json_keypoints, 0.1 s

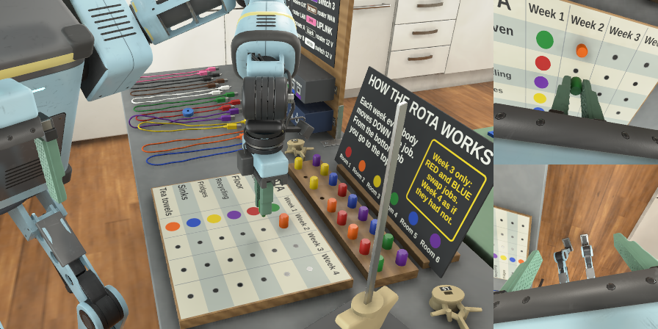R 492 -109 1043, 0 0 -100, 0 -100 0, 110. L 466 313 822, 0 0 -100, 87 -49 0, 16. Base. Camera 917 -196 1307, -60 62 -51, 72 69 -1
{"right": {"points": [492.3, -108.6, 1163.3, 492.3, -43.5, 1043.4, 492.3, -173.5, 1043.3]}, "left": {"points": [466.4, 312.9, 942.2, 481.9, 303.9, 822.1, 450.1, 321.8, 822.2]}, "base": [0.0, 0.0, 0.000]}

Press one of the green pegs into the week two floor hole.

{"left": {"points": [466.5, 313.3, 924.8, 475.0, 308.2, 804.8, 457.2, 318.2, 804.8]}, "base": [0.0, 0.1, 0.000]}
